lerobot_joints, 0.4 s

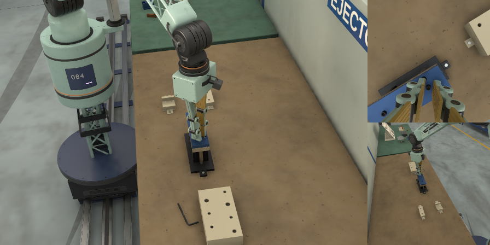R joints -23 49 75 0 56 160, 892 360 998, 0 0 -100, 68 -73 0, 15. Torso joints 145. Base. Camera 1993 101 1944, -77 15 -62, 25 97 -7
{"j1.pos": -22.6, "j2.pos": 49.1, "j3.pos": 75.3, "j4.pos": 0.1, "j5.pos": 55.7, "j6.pos": 159.8, "grip.pos": 9, "t1.pos": 144.7, "forward.pos": 0.0, "left.pos": 0.0, "turn_left.pos": 0.0}

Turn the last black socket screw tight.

{"j1.pos": -22.6, "j2.pos": 49.2, "j3.pos": 75.2, "j4.pos": 0.2, "j5.pos": 55.7, "j6.pos": 121.7, "grip.pos": 9, "t1.pos": 144.7, "forward.pos": 0.1, "left.pos": 0.0, "turn_left.pos": 0.0}
